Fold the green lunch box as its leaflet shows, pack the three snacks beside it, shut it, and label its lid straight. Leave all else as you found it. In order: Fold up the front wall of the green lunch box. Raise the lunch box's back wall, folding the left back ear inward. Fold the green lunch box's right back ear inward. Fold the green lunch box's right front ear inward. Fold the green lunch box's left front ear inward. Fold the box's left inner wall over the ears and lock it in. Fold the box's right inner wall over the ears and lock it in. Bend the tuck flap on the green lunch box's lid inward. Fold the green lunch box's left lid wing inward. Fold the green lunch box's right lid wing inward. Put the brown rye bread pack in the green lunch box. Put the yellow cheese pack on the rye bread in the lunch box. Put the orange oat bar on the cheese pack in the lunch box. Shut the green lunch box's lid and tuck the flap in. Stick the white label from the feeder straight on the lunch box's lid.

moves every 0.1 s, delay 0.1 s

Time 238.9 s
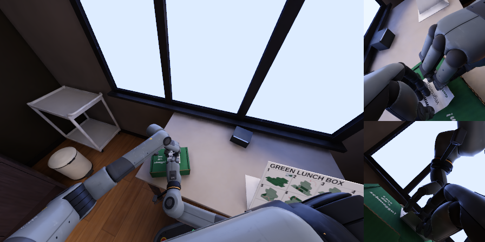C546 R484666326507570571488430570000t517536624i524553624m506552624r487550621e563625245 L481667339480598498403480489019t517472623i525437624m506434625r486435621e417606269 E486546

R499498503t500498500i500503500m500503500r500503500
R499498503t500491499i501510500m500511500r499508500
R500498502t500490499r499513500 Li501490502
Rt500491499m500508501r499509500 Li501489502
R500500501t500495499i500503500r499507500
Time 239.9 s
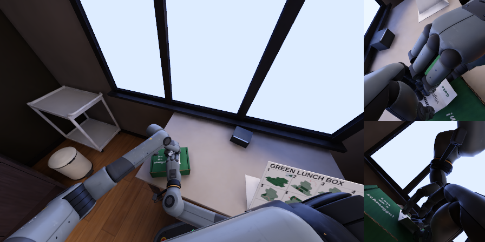C546 R483665327507570571488430570025t517523623i525564624m506564625r486565620e563625246 L481667339480598498403480489020t517472623i525436624m506434625r486435621e417606269 E486546

R500500496t499504500 Lm500500501
R500499496t499504500 L499506500i501487503m500500501
R500499495t499504500 L499506500m500500499
R500499493 Lm500500499
R501499490 L499505500i501486502
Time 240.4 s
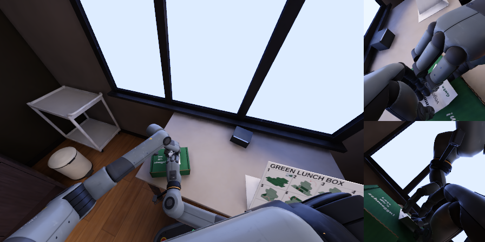C546 R484665326507570571488430570022t517526624i525564624m506565625r486565620e564625245 L481667339480598498403480489020t517472623i525436625m506434625r486435621e417606269 E486546

R501498488t499503499
R500498489 Li501487501
R501500495t500501500
R500501500
Li501490501
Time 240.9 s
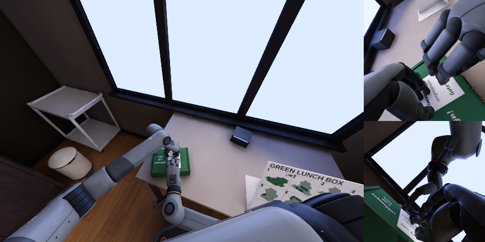C546 R484665322507570571488430570018t516530623i525564624m506565625r486565620e565624243 L481666340480598498403480489021t517472623i525432625m506434624r486435621e417606269 E486546

Li501490501
Li501491501
Li501491502
L500506500i501492502
R500501502
Li501492502
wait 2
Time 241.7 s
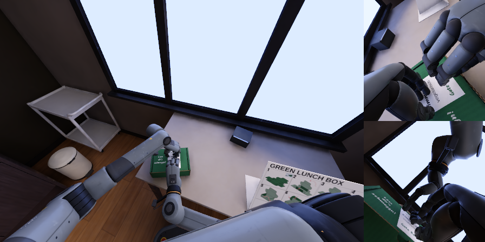C546 R484665322507570571488430570018t516530623i525564624m506565625r486565620e564624243 L481667340480598498403480489021t517472623i525434625m506434624r486435621e417606269 E486546

R505490491t500499500i500501500 Li501492502
R513481483t500498500i500502500m500502500r500502500
R526484489500501501500
R538491500t500497500i500503500m500503500r500503500
R544494507500501502500
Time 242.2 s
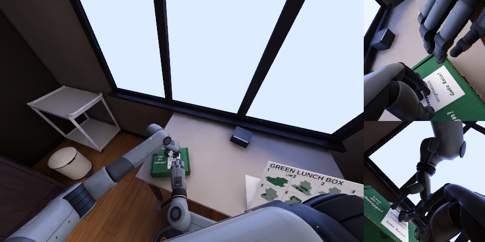C546 R492659317507570571489430570022t516528623i525566624m506566625r486567620e571622238 L481666340480598498403480489021t517472623i525434625m506434624r486435621e417606269 E486546

R545496509500502502500t501497500i500503500m500502500r500502500
R544496508m500502500 Li501492501
R543495508500501501500t500497500i500503500m500503500r500502500
R544496508500502502500r500502500
R541496508 Li501493501
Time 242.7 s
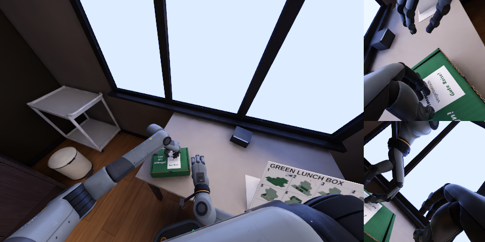C546 R517656321506571570493430571029t517524623i526570624m506570625r485569621e591612236 L481667340480598498403480489021t517472623i525434625m506434624r486435621e417606269 E486546

R524498505t500499500
R507500502
R500500501
hold
L499506498
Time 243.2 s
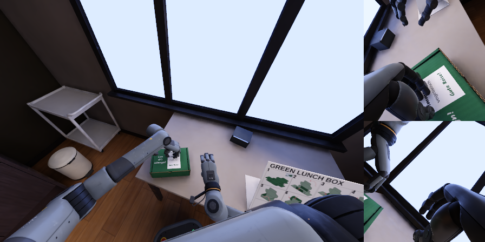C546 R525655322507571570494430571031t517523623i526571624m506571625r485570621e598605236 L481667340480598498403480489021t517472623i525434624m506434624r486435621e417606269 E486546

L500506494
L500505488
L500505484499501501500
L500505483i501494502
L500504483
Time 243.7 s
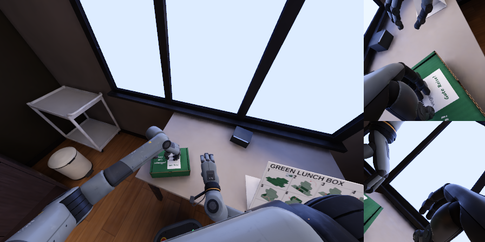C546 R525655322507571570494430571031t517523623i526571624m506571625r485570621e598605235 L481667335480598499403480489021t517472623i525433624m506434624r486435621e415607266 E486546

R500500501 L500504484
L501505484
L501505484i500496501
L500504484499501501500
L500504485i500496501
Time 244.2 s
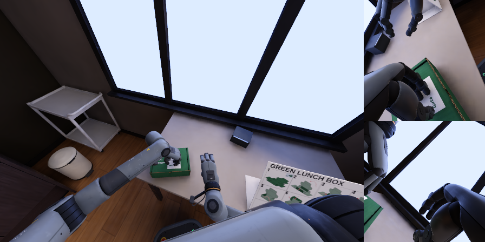C546 R525655322507571570494430571031t517523623i526571624m506571625r485570621e598605235 L482667327480598499403480489021t517472623i525433625m506434624r486435621e412609261 E486546

L500504490i500497501
hold
L500504498
Li500497500
L499498500500500500500i500497500
L494489499
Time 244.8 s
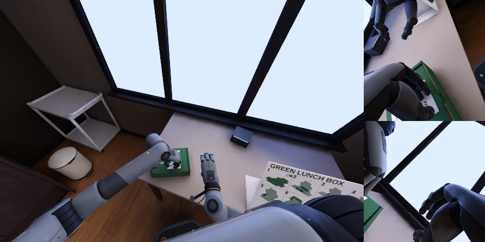C546 R525655322507571570495430571031t517523623i526571624m506571625r485570621e598605235 L482667324479598499403479490021t517472623i525434625m506434624r486435621e411610259 E486546

L486480497i500500499
L471481494i500503499
L457486492
L450488492499500500500i500502500
L449489492
